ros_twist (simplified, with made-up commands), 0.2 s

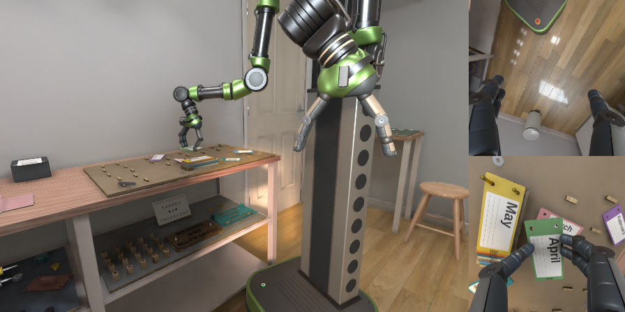R 390 -408 99, 16 -12 -98, 62 -76 19, 39, tips 0 -28 146, 12 28 147, -12 28 147. L 321 391 213, 0 0 -100, -58 82 0, 126, tips 0 75 145, 12 -74 147, -12 -74 147. Base. Camera 676 690 295, -42 -88 -22, -90 43 -3

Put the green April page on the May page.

right_twist: {linear: {x: 0.030, y: 0.126, z: 0.012}, angular: {x: 0.24, y: 0.13, z: -0.65}}
right_gripper: {position: 0.024}
right_thumb: {thumb_x: 0.000, thumb_y: 0.000, thumb_z: 0.000}
right_index: {index_x: 0.000, index_y: 0.000, index_z: 0.000}
right_middle: {middle_x: 0.000, middle_y: 0.000, middle_z: 0.000}
left_twist: {linear: {x: 0.000, y: 0.000, z: 0.000}, angular: {x: 0.00, y: 0.00, z: 0.00}}
left_gripper: {position: 0.126}
left_thumb: {thumb_x: 0.000, thumb_y: 0.000, thumb_z: 0.000}
left_index: {index_x: 0.000, index_y: 0.000, index_z: 0.000}
left_middle: {middle_x: 0.000, middle_y: 0.000, middle_z: 0.000}
cmd_vel: {linear: {x: 0.000, y: 0.000}, angular: {z: 0.00}}
